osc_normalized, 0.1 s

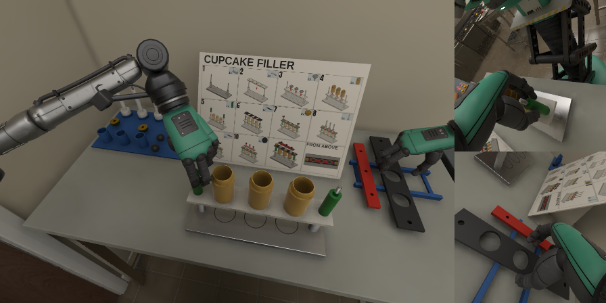R 549 -357 850, -1 0 -100, 2 100 0, 64, tips 15 7 125, 24 86 126, 6 86 125, -10 40 66, -22 39 59. L 367 138 957, -2 -4 -100, 72 70 -4, 18, tips 15 -31 124, 23 -64 125, 6 -64 125, -10 -42 56, -22 -42 51. Base. Head 11 43. Camera 124 15 1321, 65 14 -75, 19 -98 -2

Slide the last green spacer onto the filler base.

[0.000, 0.000, 0.000, 0.000, 0.000, 0.000, -0.33, 0.000, 0.000, 0.000, 0.000, 0.000, 0.000, 0.000, 0.000, 0.000, 0.000, 0.000, 0.000, 0.000, 0.000, 0.000, 0.000, 0.000, 0.000, 0.000, 0.000, 0.000, 0.43, -0.001, 0.038, 0.000, 0.002, -0.032, 0.001, 0.000, -0.031, 0.001, 0.000, 0.000, 0.000, -0.003, 0.007, 0.005, 0.000, 0.000, 0.000, 0.000, 0.000]
